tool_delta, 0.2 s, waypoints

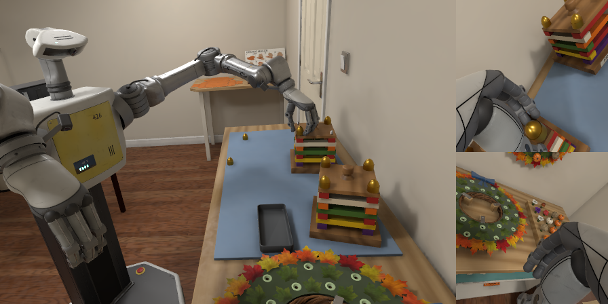R -248 298 352, 0 100 0, 79 0 -61, 30, tips 15 28 134, 25 73 135, 7 74 135, -11 74 132. L 226 386 986, -1 100 0, -78 -1 63, 35, tips 14 -25 134, 25 -76 135, 7 -76 135, -12 -77 132. Base. Camera 558, -3 42 91, 100 8 0

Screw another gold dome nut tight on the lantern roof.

R500500500500500500501t500500500i500500500 L501499500502500403496t500497500i499503500m500503500r500505500 B500500500
